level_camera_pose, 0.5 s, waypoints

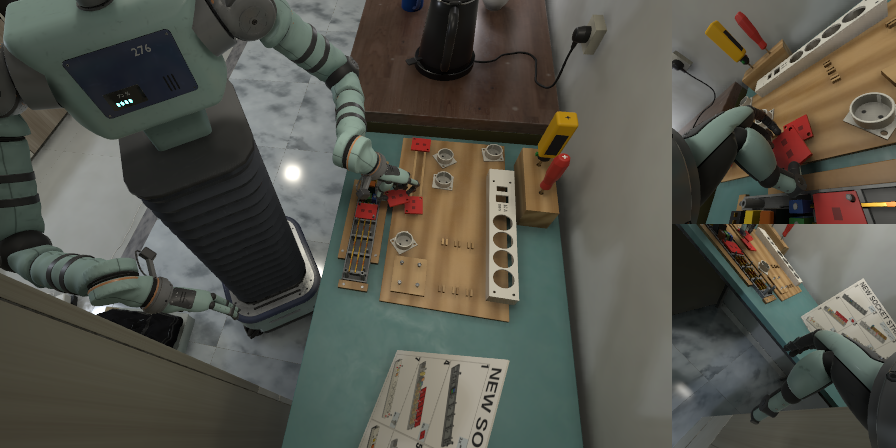R -322 710 225, 0 100 0, 99 0 -10, 81, tips 13 -10 103, 18 89 104, 3 90 105. L 81 767 519, 3 100 -7, -98 1 -22, 30, tips 13 -11 91, 13 -69 92, 5 -38 54. Base. Camera 819, -8 86 50, 100 9 0
R419678306500600500599500490081t500500500i500500500m500500500 L520692380503600493402501478030t500500500i500500500m500500500 B500500500

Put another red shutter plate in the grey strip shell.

R419677306500600500600500490081 L500693365498599490401500517015t500496499i500505499
